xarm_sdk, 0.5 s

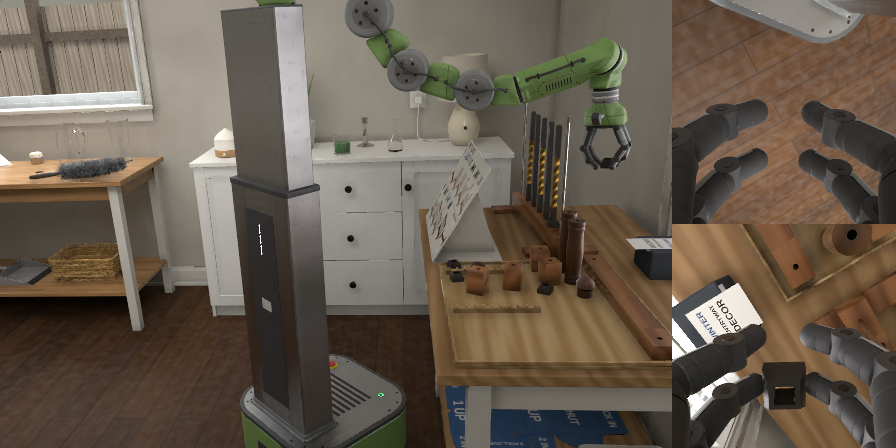R 435 -660 1043, 4 -8 -100, -24 97 -9, 20, tips 18 -18 147, 18 18 146, -18 20 147, -18 -21 147. L 76 287 607, -36 -2 -93, -88 -33 34, 20, tips 18 18 146, 18 -18 146, -18 -18 146, -18 18 146. Base. Camera -1009 -1355 1402, 60 74 -31, 76 -65 -5
right.set_servo_cartesian([434.9, -659.9, 1043.4, -175.1, 1.2, -166.0])
right.set_gripper_position(138)
right.move_thumb(18.5, -18.3, 146.7)
right.move_index(18.4, 18.2, 146.4)
right.move_middle(-18.4, 20.4, 146.8)
right.move_ring(-18.4, -20.8, 147.0)
left.set_servo_cartesian([75.5, 287.4, 606.9, 159.9, 5.9, -71.7])
left.set_gripper_position(137)
left.move_thumb(18.4, 18.2, 146.3)
left.move_index(18.4, -18.1, 146.4)
left.move_middle(-18.4, -18.4, 146.5)
left.move_ring(-18.4, 18.4, 146.5)
base.move(0.0, 0.0, 0.0)

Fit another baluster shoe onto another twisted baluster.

right.set_servo_cartesian([529.3, -583.5, 1083.1, -179.2, 3.4, -179.2])
right.set_gripper_position(141)
right.move_thumb(18.5, -18.5, 146.8)
right.move_index(18.4, 18.5, 146.5)
right.move_middle(-18.4, 6.4, 142.9)
right.move_ring(-18.4, -5.7, 142.1)
left.set_servo_cartesian([75.2, 287.3, 606.9, 160.0, 5.9, -71.6])
left.move_thumb(18.4, 18.4, 146.4)
left.move_index(18.4, -18.4, 146.4)
left.move_middle(-18.4, -18.7, 146.6)
left.move_ring(-18.4, 18.6, 146.6)
base.move(-0.1, -0.2, 0.0)
